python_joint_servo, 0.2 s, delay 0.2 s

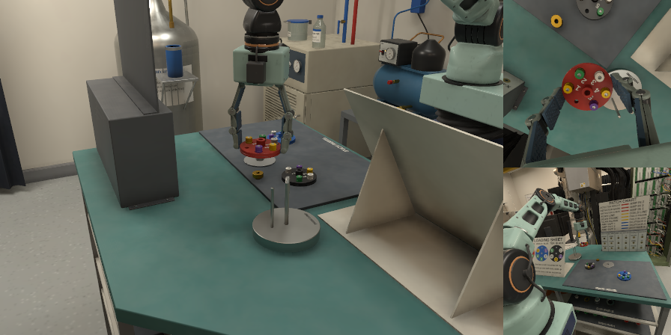R joints -20 63 -38 48 34 78 123, 697 59 156, 0 -1 -100, -75 66 -1, 83. Torso joints 446. Base. Camera 1083 798 470, -40 -82 -41, -90 44 0
arm.servo_j([-0.345, 1.094, -0.666, 0.837, 0.588, 1.355, 2.150])
arm.gripper.move(0.083)
torso.move(0.446)
base.move(0.000, 0.000, 0.000)

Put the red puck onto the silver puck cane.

arm.servo_j([-0.346, 1.092, -0.667, 0.839, 0.587, 1.355, 2.151])
arm.gripper.move(0.073)
base.move(0.001, 0.060, -0.002)
